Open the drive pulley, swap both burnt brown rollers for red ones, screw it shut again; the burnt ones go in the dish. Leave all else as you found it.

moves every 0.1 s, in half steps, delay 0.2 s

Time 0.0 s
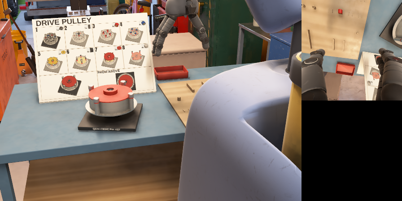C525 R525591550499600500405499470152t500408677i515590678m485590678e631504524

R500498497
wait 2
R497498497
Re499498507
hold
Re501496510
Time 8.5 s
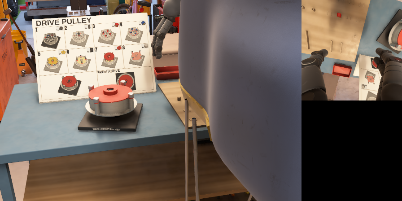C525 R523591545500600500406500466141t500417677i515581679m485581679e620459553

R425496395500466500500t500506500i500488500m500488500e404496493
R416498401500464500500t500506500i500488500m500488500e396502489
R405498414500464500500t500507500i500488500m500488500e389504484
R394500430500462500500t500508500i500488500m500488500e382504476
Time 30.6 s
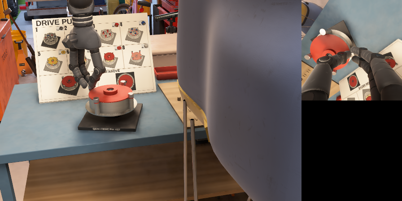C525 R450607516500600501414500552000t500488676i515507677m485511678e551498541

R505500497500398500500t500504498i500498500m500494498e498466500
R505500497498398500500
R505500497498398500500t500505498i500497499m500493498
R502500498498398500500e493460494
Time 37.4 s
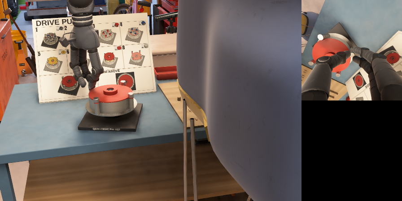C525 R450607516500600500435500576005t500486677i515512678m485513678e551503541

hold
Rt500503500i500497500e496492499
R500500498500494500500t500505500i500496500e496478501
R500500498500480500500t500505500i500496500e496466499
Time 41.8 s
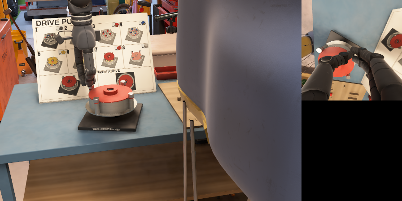C525 R449606516500600500467500594000t500493675i515505676m485511678e525438508

R502498502502598500500t500492502
R502498500502610500500
R502498498502610500500t500496501
R504498501502610500500t500501500
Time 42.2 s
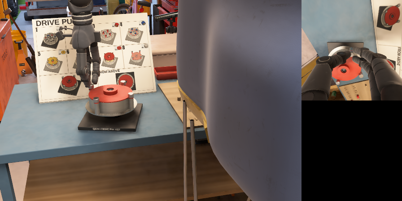C525 R449606517500600500526500597005t500485677i515512678m485513678e533447520

R504498501500610500500
R506498501500608500500
R506498501502606500500
R505500497502604500500
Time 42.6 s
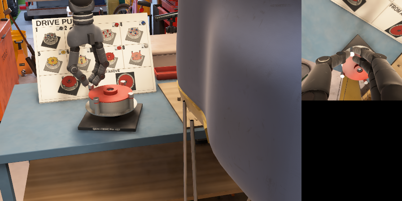C525 R450606517500600500588500548005t500485677i515512678m485513678e540458529

R505500497502604498500e516550522
R503498495500604498500
R503498495500600500500
R503500496502592500500e510530510
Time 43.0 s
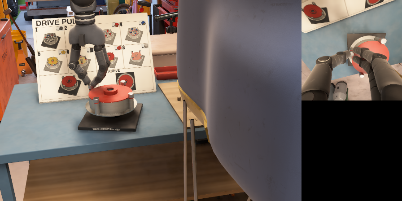C525 R451606517500600500596500473005t500485677i515512678m485513678e545469535

R503498495502588500500e500518502
R502498492500590498500
R502498492500596500500
R501500494502600500500
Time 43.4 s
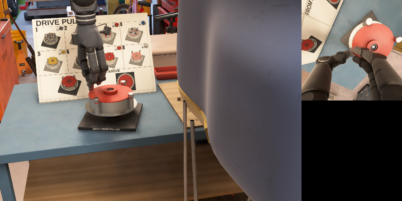C525 R452606517500600500557500418005t500485677i515512678m485513678e548476538

R501500494502600500500e507544507
R499498494500600500500
R498498491500600500500
R497498493500600498500e500538502
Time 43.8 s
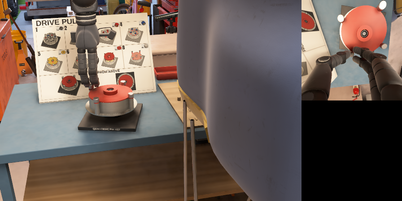C525 R452606516500600500497500400005t500485677i515512678m485513678e550485540

R497498493502600498500
R495498495502600500500
R495500495502600500500
R496498497500600500500e498534500
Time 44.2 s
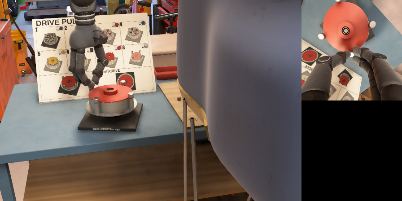C525 R451606516500600500430500428005t500486677i515512678m485513678e551492541

R496498497500598500500
R496498497502596500500
R496500497502592500500e495506497
R494500499500590500500e493490496
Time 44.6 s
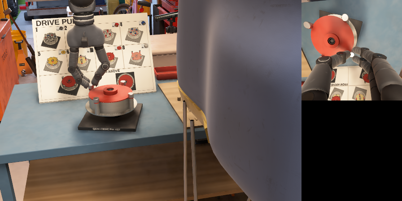C525 R450606515500600500400500503005t500486677i515512678m485513678e552500541

R494500501500594500500
R498502500502594500500
R500500500502564500500e500518500
hold
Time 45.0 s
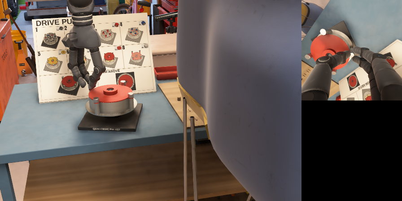C525 R449606516500600500425500566005t500486677i515512678m485513678e551501541

R498496498500504500500
hold
R501500496t500504500i500497500m500496500
R501500496500498500500t500506500i500495500m500494500e498494500
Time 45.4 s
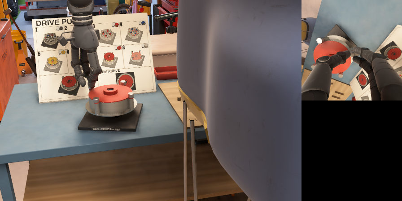C525 R449606516500600500439500579005t500485677i515512678m485513678e551503541

R500500498500494500500t500501500m500499500e494484499
R500500498500482500500t500503498i500499499m500497498e494468499
R500500498500468500500t500506497i500499499m500495498e498486500
R501500496500440500500i500498499m500494498
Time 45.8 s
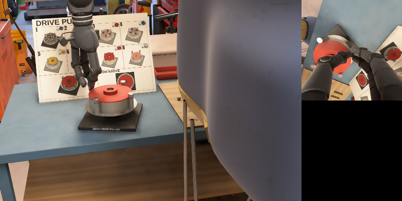C525 R449606516500600500436500577000t500487677i515508678m485512679e551501541

R503500495498414500500
R503500496498400500500t500505498
R503500496500398500500t500505498m500494498e496468499
R503500495500398500500t500505498i500498499
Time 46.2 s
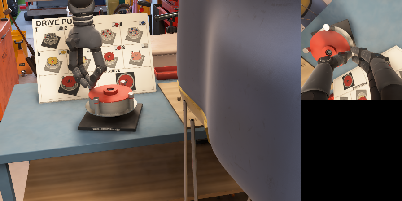C525 R450606516500600500407500538000t500490676i515507677m485511678e551497541

R503500496498398500500e495460497
R503502496498396500500t500506498i500497499m500493497
R505502497498396500500
R505502497500398500500t500506498i500497499m500492497
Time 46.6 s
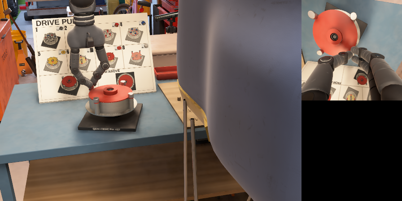C525 R451606516500600500403500474000t500492675i515506677m485510678e550489540

R502502498498398500500t500507497i500496498e493462493
R502502498498398500500m500491496
R502502498498398500500t500508496i500495498m500490496
R502502500500398500500e485458485
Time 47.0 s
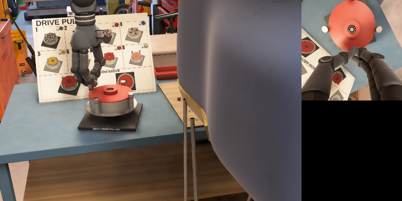C525 R452606516500600500456500410000t500493675i515505676m485510678e548480539

R502502500498398500500t500510495i500494497m500489495
R500502500498396498500
R500502500500394498500e478458477
R498502500500394500500
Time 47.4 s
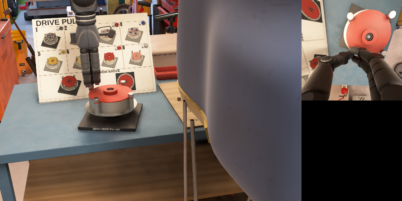C525 R452606517500600500528500404000t500493675i515505676m485510678e546470536

R498502500498394500500e475456472
R498502500498392500500
R496502499500390500500
R496502497500390498500
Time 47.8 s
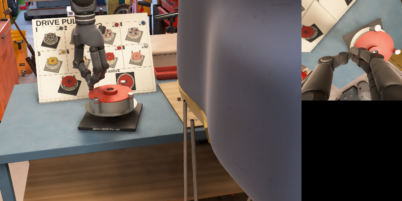C525 R451606517500600500587500451000t500493675i515504676m485510678e542460531

R496502497500390498500e464456456
R496502497500388500500
R497500495500388500500
R497500495500388500500
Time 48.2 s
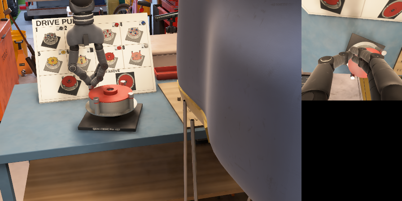C525 R450606517500600500596500530000t500493674i515504676m485510678e535450523

R497500495500390500500e463466450
R497500495500396500500
R499500494500400500500
R499500494500402500500e481488474
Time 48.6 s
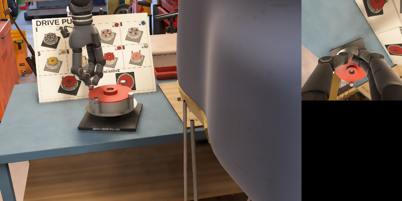C525 R449606517500600500544499590000t500493675i515504676m485510678e528441513

R499500494498402500500e493502494
R501500496498416500500e499506504
R501500496500454500500
hold
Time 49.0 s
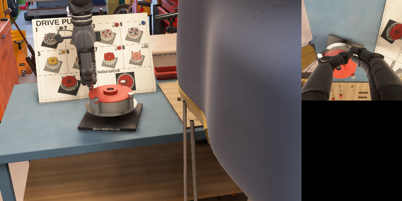C525 R449606516500600500475500597000t500493675i515504676m485510678e524437506

hold
R500498498500500500500
hold
hold
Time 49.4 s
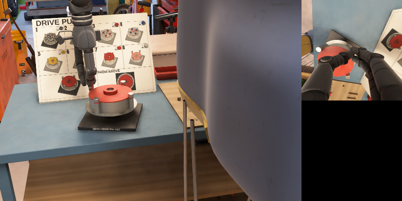C525 R449606516500600500463500593000t500493675i515504676m485510678e523437506

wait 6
Rt500509496i500496498m500489495
Rt500503498i500501500m500494497
Rt500496501i500506502m500500499
Rt500493502i500508502m500502500
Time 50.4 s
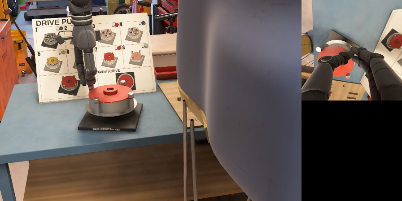C525 R449606516500600500463500593000t500493675i515504676m485510678e524436506

Rt500493502m500503500
Rt500493502
Rt500495501
Rt500498501
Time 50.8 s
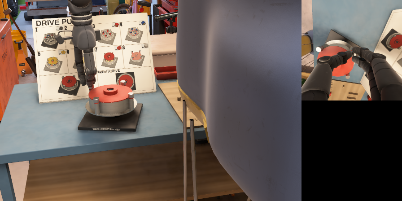C525 R449606516500600500463500593001t500488676i515511678m485511678e524436506

R500492498t500501500e506506509
R500482498e518506522
R501474496500504500500e528510534
R501476496500512500500e532516541
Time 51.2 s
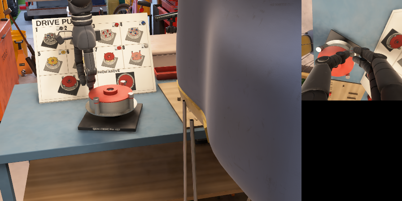C525 R449606516500600500463500593006t500484677i515513678m485513678e524437506

R504482493500532500500e538532553
R506486491500560500500e536540552
R507490487500584500500
R506492483502596500500
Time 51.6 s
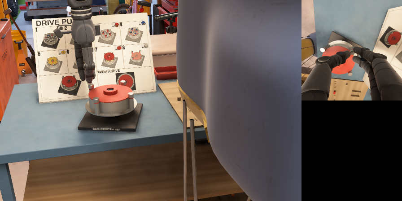C525 R449602515500600500474500596005t500485677i515513678m485513678e531439515

R508494481502602500500
R507496483500604500500
R507498483500604500500
R506498483500602498500
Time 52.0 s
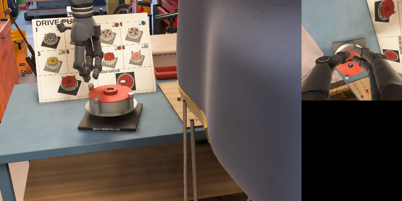C525 R451600512500600500540500592005t500485677i515513678m485513678e538447524

R506498483502602498500
R505498485502600500500e514544523
R505498485502600500500e514542521
R505498485500600500500e514546521
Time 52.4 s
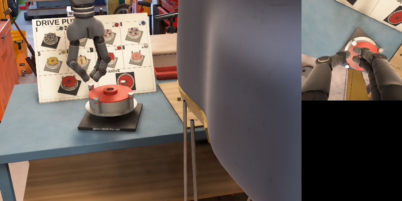C525 R452600510500600500592500539005t500485677i515513678m485513678e543457531

R505498485500600500500e513546519
R507498487500600498500
R505498485500600498500
R503498484502600500500
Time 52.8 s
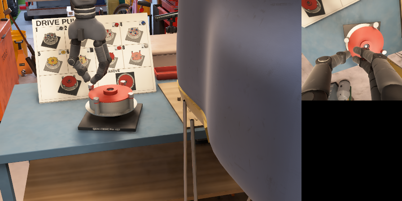C525 R453600507500600500594500467005t500485677i515513678m485513678e546466535

R505498485502598500500
R507498487502598500500e506542509
R507500485500596498500e505534507
R505498485500596500500
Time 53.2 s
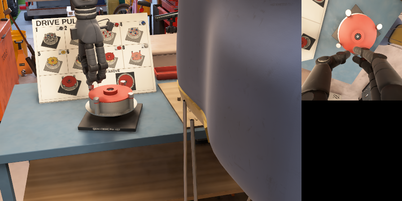C525 R454599504500600500548500412005t500485677i515513678m485513678e549475539

R505500485500596500500
R505498487502596500500
R507500487500596498500
R507498487500596498500e505532505
